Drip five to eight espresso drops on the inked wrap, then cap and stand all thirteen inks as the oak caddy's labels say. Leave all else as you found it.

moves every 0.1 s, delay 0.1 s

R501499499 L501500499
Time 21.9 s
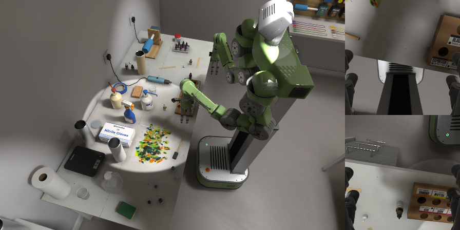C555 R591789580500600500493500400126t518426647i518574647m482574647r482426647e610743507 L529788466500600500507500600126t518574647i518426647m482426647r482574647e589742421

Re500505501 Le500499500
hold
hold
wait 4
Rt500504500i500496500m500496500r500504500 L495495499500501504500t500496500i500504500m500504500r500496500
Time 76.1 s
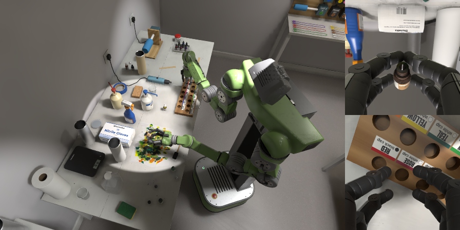C555 R537807554500600500528500404028t518478646i518522647m482522647r482478647e571768489 L472800426404517523476500403000t518508646i518495646m482481646r482518646e598779372

L504499501
L504499501
L503499502
L503499503
L503499503
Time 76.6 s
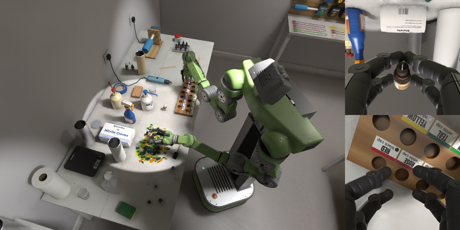C555 R537807554500600500528500404028t518478646i518522647m482522647r482478647e571768489 L473800427404517523476500403000t518508646i518495646m482481646r482518646e599780372

L504499502
L503499502
L503499502
L502499503
L502499503
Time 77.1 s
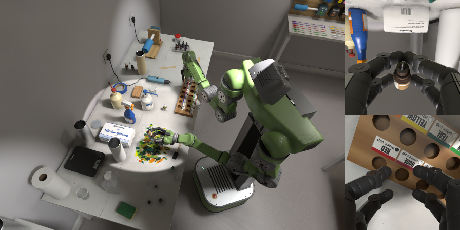C555 R537807554500600500528500404028t518478646i518522647m482522647r482478647e571768489 L474800428404517523476500403000t518508646i518495646m482481646r482518646e599780372

L502499503
L502499503
L502499503
L502499503
L501499503
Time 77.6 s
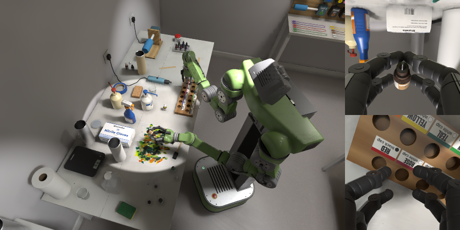C555 R537807554500600500528500404028t518478646i518522647m482522647r482478647e571768489 L475800430404517523476500403000t518508646i518495646m482481646r482518646e599780373

L501499503
L501499503
L500499503
L500499503
L500499503
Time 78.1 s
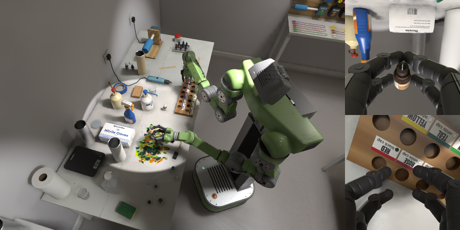C555 R537807554500600500528500404028t518478646i518522647m482522647r482478647e571768489 L475800432404517523476500403000t518508646i518495646m482481646r482518646e598781374

L500499503
L500499503
L500499502
L499499502
L499499502
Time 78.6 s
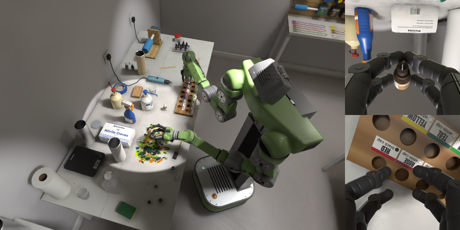C555 R537807554500600500528500404028t518478646i518522647m482522647r482478647e571768489 L474800434404517523476500403000t518508646i518495646m482481646r482518646e597781375

L499499502
L499499502
L498499502
L498500502
L499500502
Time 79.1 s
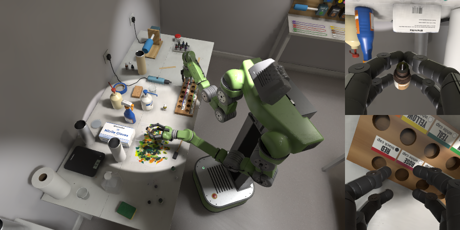C555 R537807554500600500528500404028t518478646i518522647m482522647r482478647e571768489 L472800435404517523476500403000t518508646i518495646m482481646r482518646e595781376

L500498501
hold
L501499499
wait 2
L498499500
L496499501
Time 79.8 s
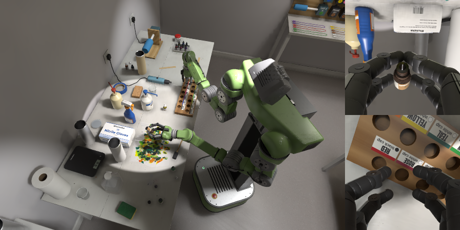C555 R537807554500600500528500404028t518478646i518522647m482522647r482478647e571768489 L472800436404517523476500403000t518508646i518495646m482481646r482518646e594781376

L495499502
L495499501
L495499500
L495499499
L495499499
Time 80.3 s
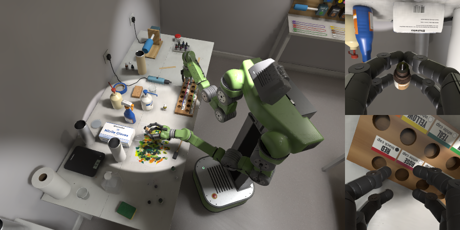C555 R537807554500600500528500404028t518478646i518522647m482522647r482478647e571768489 L469800437404517523476500403000t518508646i518495646m482481646r482518646e592780378

L495499498
L495499497
L496499496
L496499496
L496498496
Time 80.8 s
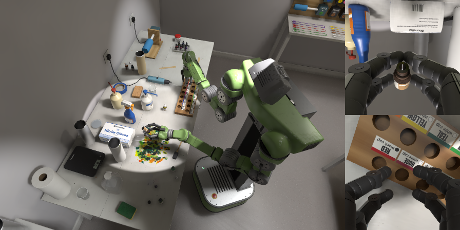C555 R537807554500600500528500404028t518478646i518522647m482522647r482478647e572768489 L466800436404517523476500403000t518508646i518495646m482481646r482518646e590780379

L497499495
L498499494
L498499494
L498499494
L499499494
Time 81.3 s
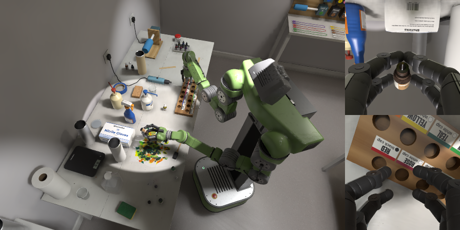C555 R537807554500600500528500404028t518478646i518522647m482522647r482478647e572768489 L464800434404517523476500403000t518508646i518495646m482481646r482518646e589779378

L500499493
L500499493
L501499493
L502499493
L502499493502500500500
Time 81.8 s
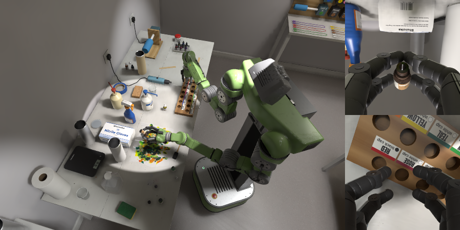C555 R537807554500600500528500404028t518478646i518522647m482522647r482478647e572768489 L463800430404517523476500403000t518508646i518495646m482481646r482518646e589779377

L501498494510498498500
L501498494521496494500
L500499493535494491500
L500500491546492488500
L500502491550490487500
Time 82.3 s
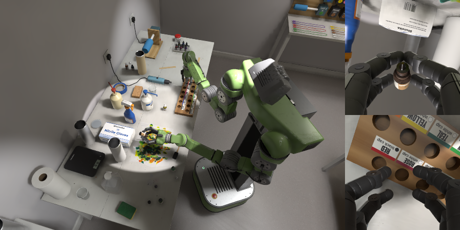C555 R537807554500600500528500404028t518478646i518522647m482522647r482478647e571768489 L463799427404518524482530406000t518508646i518495646m482481646r482518646e590780375

L501502492551490487500
L502503494551490487500
L504505496551490487500
L506505498551490487500
L508506500551489487500
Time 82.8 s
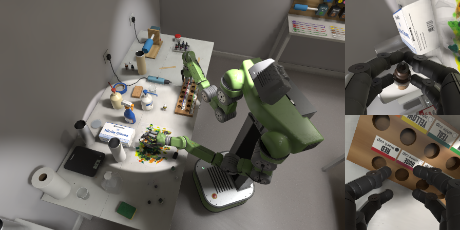C555 R537807554500600500528500404028t518478646i518522647m482522647r482478647e571768489 L463801424405519523511594468000t518508646i518495646m482481646r482518646e592787374

L509505502551489487500
L509505504552489487500
L509504506552489487500
L510504507551489486500
L510502509551489487500
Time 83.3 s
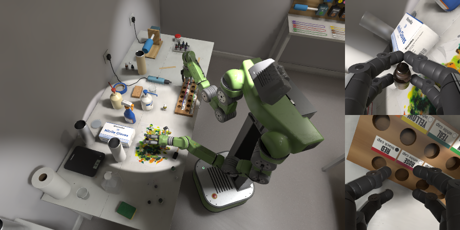C555 R537807554500600500528500404028t518478646i518522647m482522647r482478647e571768489 L467805426405521523531575558000t518508646i518495646m482481646r482518646e594794373

L509500510549489488500
L507499508541491489500
L506499505530493492500
L504498503517496496500
hold
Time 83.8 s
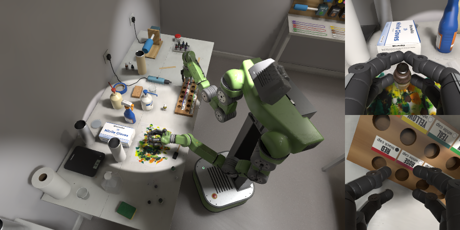C555 R537807554500600500528500404028t518478646i518522647m482522647r482478647e571768489 L471805430405522523525506597000t518508646i518495646m482481646r482518646e595797374

hold
hold
hold
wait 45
L505500504500502498500
L511501511499504497500
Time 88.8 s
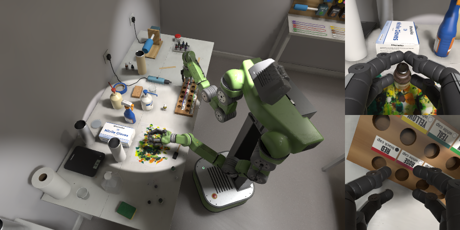C555 R537807554500600500528500404028t518478646i518522647m482522647r482478647e571768489 L471805430405522523524500597000t518508646i518495646m482481646r482518646e596797374

L520503521497507495500
L527505530495509492500
L532505536495512491500
L535505540495513490500
L536507541495514490500
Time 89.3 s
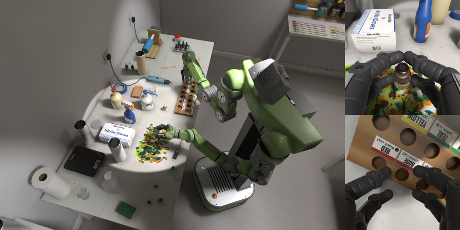C555 R537807554500600500528500404028t518478646i518522647m482522647r482478647e571768489 L482808443412534534537503593000t518508646i518495646m482481646r482518646e598795375

L535506541495515490500
L535506541495515490500
L534506540495514490500
L531507536496513492500
L526509530497512493500
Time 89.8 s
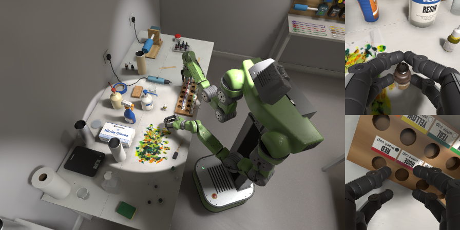C555 R537807554500600500528500404028t518478646i518522647m482522647r482478647e571768489 L500812465430552550559502581000t518508646i518495646m482481646r482518646e598791380

L518511521499508495500
L510511512500505497500
L505512504
L502508500
L501504499500500500500
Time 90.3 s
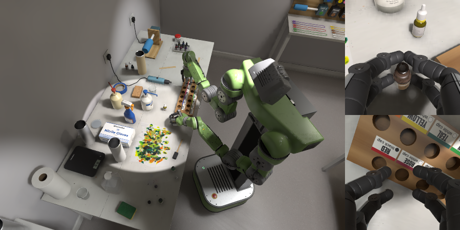C555 R537807554500600500528500404028t518478646i518522647m482522647r482478647e571768489 L509818475441558556569500572000t518508646i518495646m482481646r482518646e597790383

L501501499
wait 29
Li500502499m500504499r500496499
Lt500506500i500494500m500500499r500501499
Lt500516501i500482501m500493500r500507500
L500500500t500521501i500477501m500489500r500511500
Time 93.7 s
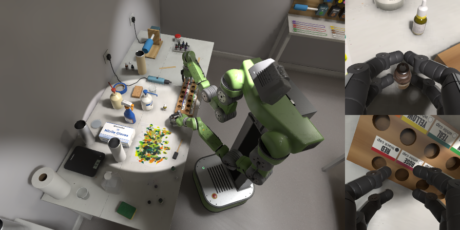C555 R537807554500600500528500404028t518478646i518522647m482522647r482478647e571768489 L509819475441558556569500572002t518511646i518492646m482481646r482519646e597791382

Li500481501m500490501
Li500489500
hold
Lt500501500m500499500
L502498498
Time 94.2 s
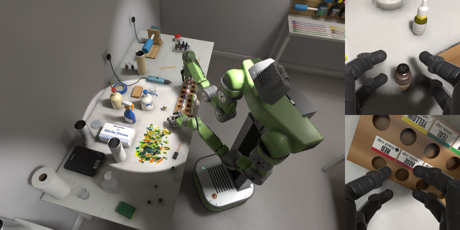C555 R537807554500600500528500404028t518478646i518522647m482522647r482478647e572768489 L509820475441558556569500572043t518529647i518470647m482470647r482530646e597791383

L504496496
L507493493
L512488489
L513484485
L508477482
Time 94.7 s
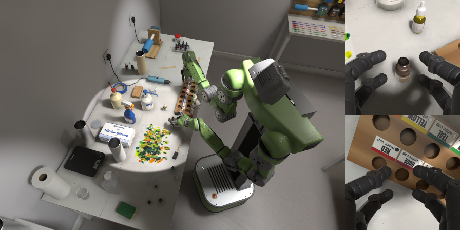C555 R537807554500600500528500404028t518478646i518522647m482522647r482478647e572768489 L512816472441558556569500572044t518530647i518470647m482470647r482530646e599791380

L499472480
L486465478
L475460477
L469456476
L468455476
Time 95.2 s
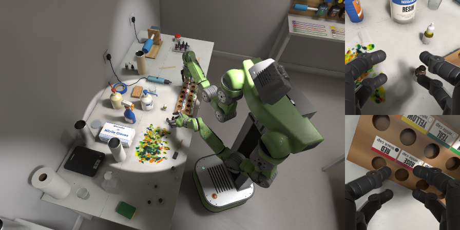C555 R537807554500600500528500404028t518478646i518522647m482522647r482478647e571768489 L506799461441558557569500572044t518530647i518470647m482470647r482530646e599787377

L468455475
L468456476
L471460478
L476466481
L485477487
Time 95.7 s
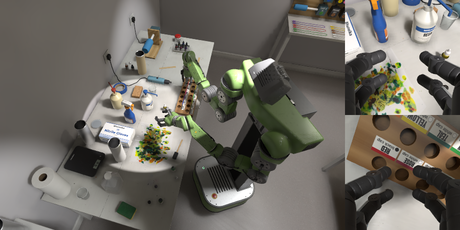C555 R537807554500600500528500404028t518478646i518522647m482522647r482478647e571768489 L490777449442558557569499572044t518530647i518470647m482470647r482530646e586777379

L492486492
hold
hold
hold
hold
R501497499 L501497500
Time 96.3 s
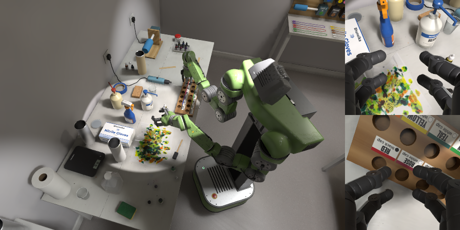C555 R537807554500600500528500404028t518478646i518522647m482522647r482478647e572768489 L486772446441558557569500572044t518530647i518470647m482470647r482530646e582774379

R501492499 L501492500
R501485499e500487501 L501485499e502480499
R501479500e500480501 L502479499e503472499
R502474500e500475501 L502474499e501472500
R502472499e500474501 L502473499e498475501
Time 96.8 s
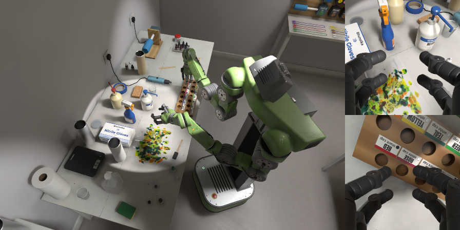C555 R537800554500600500528500404028t518478646i518522647m482522647r482478647e571762489 L486765446441558556569500572044t518530647i518470647m482470647r482530646e583767379

R501473499e499475501 L501473499e498475501
R501476499e499477501 L501476499e499476501
R501476500e500477501 L501477500e499476501
R501476500e500477501 L501477500e499477501
R501476499e500478501 L502477499e499477501
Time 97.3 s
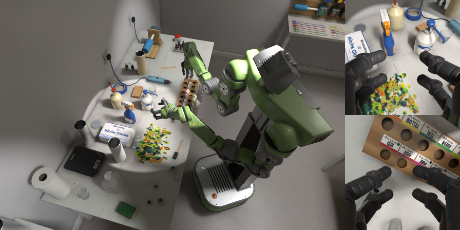C555 R537787554500600500528500404028t518478646i518522647m482522647r482478647e571749489 L486752447441558556569500572044t518530647i518470647m482470647r482530646e582754379

R501478499e500479500 L502479499e500479500
R501478499e500479501 L501478499e499478501
R501477499e500478501 L501477499e499477501
R502477499e500478501 L502477499e499477501
R502478499e500479501 L502478499e499478501
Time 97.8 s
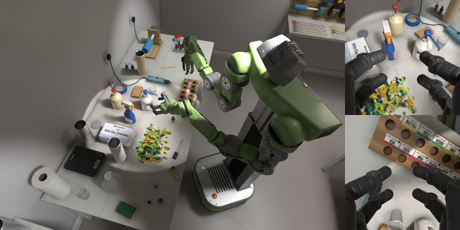C555 R537775554500600500528500404028t518478646i518522647m482522647r482478647e571738489 L486741446441558556569500572044t518530647i518470647m482470647r482530646e582743379

R502480500e500480501 L502480499e499479501
R501483500e500483501 L501484499e500481500
R501489499e500489501 L501490499e501486500
Le501493500
hold
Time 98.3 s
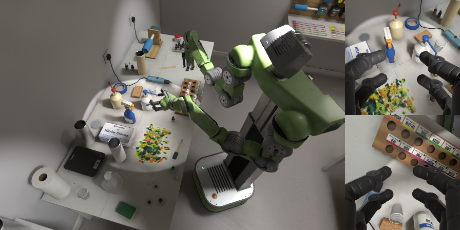C555 R537767554500600500528500404028t518478646i518522647m482522647r482478647e572728489 L486733446442558556569500572044t518530647i518470647m482470647r482530646e583733379

hold
hold
hold
B500505500
B501517499
L502498498 B502532499
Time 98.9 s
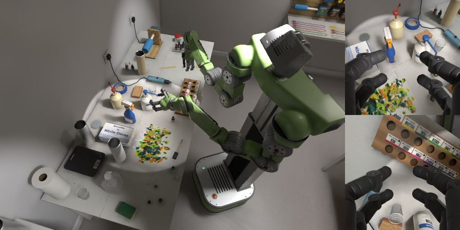C555 R537768553500600500528500404028t518478646i518522647m482522647r482478647e572728488 L486733446442558556569500572044t518530647i518470647m482470647r482530646e583732378

B503545498
B503554498
B503561498
B503564498
B504562498
